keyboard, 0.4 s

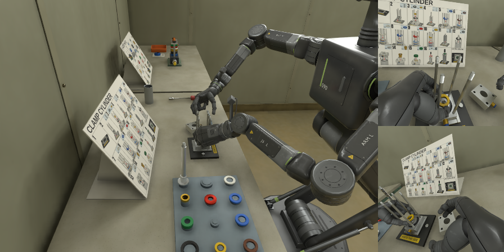R 86 531 977, 7 53 -84, -100 0 -8, 60, tips 15 9 124, 24 84 125, 6 84 125, -10 40 66, -22 39 59. L 65 559 815, -13 75 65, 98 0 20, 14, tips 15 -26 124, 15 -67 126, 6 -44 69, -10 -41 61, -21 -40 55. Base. Camera 614, 1 53 85, 100 -2 0

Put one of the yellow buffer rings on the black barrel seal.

L> d1 f7 w2 x14
